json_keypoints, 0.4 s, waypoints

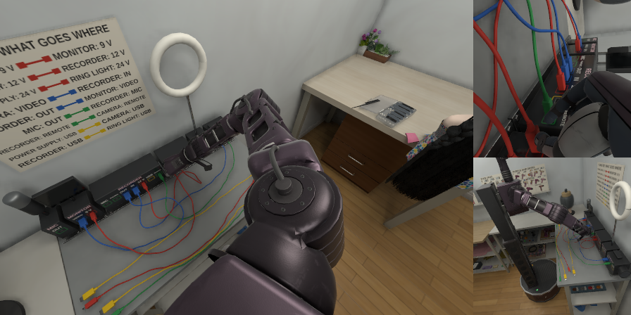R 531 -299 70, 61 -13 -78, 27 96 5, 4, tips 14 31 102, 14 57 106, 6 38 53, -8 36 47, -18 35 43. Base. Head -59 52. Camera 90 -68 697, 31 -53 -79, -86 -51 0
{"arm": {"points": [457.6, -283.5, 163.8, 527.7, -310.8, 69.6, 534.2, -287.7, 70.7], "thumb": [14.4, 31.0, 102.2], "index": [14.4, 57.5, 105.9], "middle": [5.7, 37.8, 52.8], "ring": [-8.3, 35.9, 47.1], "little": [-18.4, 34.7, 42.6]}, "base": [0.0, 0.0, 0.000], "head": [-1.038, 0.908]}

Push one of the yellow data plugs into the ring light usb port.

{"arm": {"points": [389.3, -252.8, 191.6, 460.5, -279.1, 97.5, 467.0, -250.5, 99.0], "thumb": [13.2, 24.1, 103.8], "index": [12.8, 57.2, 105.5], "middle": [5.7, 36.1, 59.2], "ring": [-8.3, 34.9, 50.1], "little": [-18.4, 33.7, 46.6]}, "base": [-0.2, 0.1, 0.000]}
